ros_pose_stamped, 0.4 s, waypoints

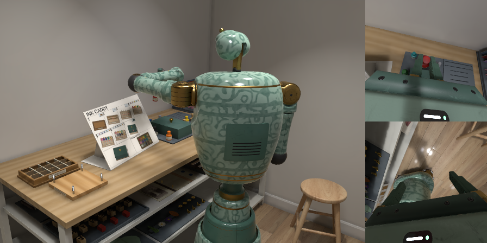R 351 -216 691, 0 0 -100, 0 -100 0, 110. L 610 333 1085, 56 53 -64, 69 -73 1, 17. Base. Camera -1351 418 1573, 94 -12 -32, -12 -99 2
right_pose: {position: {x: 0.3508, y: -0.2156, z: 0.6907}, orientation: {x: 1.000, y: 0.000, z: -0.002, w: 0.000}}
right_gripper: {position: 0.1100}
left_pose: {position: {x: 0.6103, y: 0.3326, z: 1.0845}, orientation: {x: -0.841, y: -0.335, z: -0.396, w: 0.154}}
left_gripper: {position: 0.0170}
base: {forward: 0.0000, left: 0.0000, turn_left: 0.000}

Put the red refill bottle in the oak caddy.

right_pose: {position: {x: 0.3505, y: -0.2155, z: 0.6910}, orientation: {x: 1.000, y: 0.000, z: -0.002, w: 0.000}}
left_pose: {position: {x: 0.5611, y: 0.4704, z: 1.1351}, orientation: {x: -0.816, y: -0.335, z: -0.436, w: 0.178}}
left_gripper: {position: 0.0000}
